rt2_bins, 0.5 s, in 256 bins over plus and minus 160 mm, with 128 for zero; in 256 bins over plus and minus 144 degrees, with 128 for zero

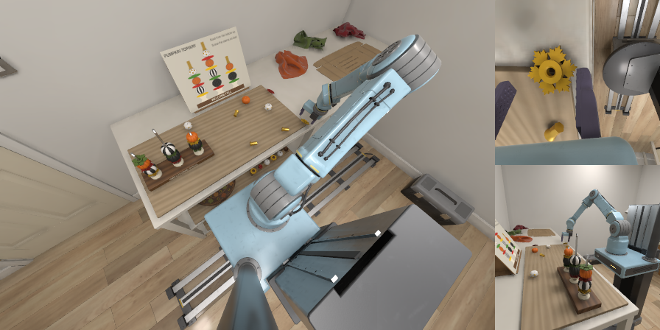R 281 -477 42, 12 -4 -99, -98 -15 -11, 66. Camera -8 147 702, 37 -27 -89, -58 -81 0

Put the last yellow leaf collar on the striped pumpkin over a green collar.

0 134 129 115 128 128 128 20
